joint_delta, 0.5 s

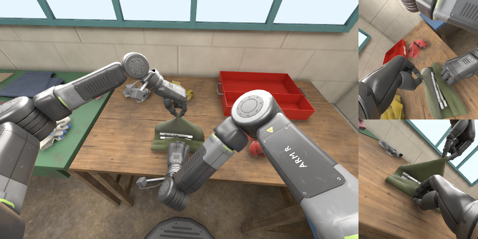R joints 86 -8 -135 110 -164 105 -39, 404 47 820, 54 0 -84, 84 0 54, 2, tips 15 38 124, 21 56 125, 4 55 125, -13 57 121, -27 59 109. L joints 79 35 -72 94 101 -65 -33, 471 41 976, 0 -8 -100, -6 100 -8, 0, tips 13 -42 123, 16 -57 124, 7 -45 63, -10 -43 56, -22 -41 51. Torso joints 289. Base. Head 4 46. Camera 94 7 1377, 66 5 -75, 7 -100 0

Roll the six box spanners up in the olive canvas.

R500500500499500499500501t500499501i500502501m500500500r500500500l500500500 L512507486548475487553500t505477489i505522490m500500500r500500500l501500501 B500500500 E500500
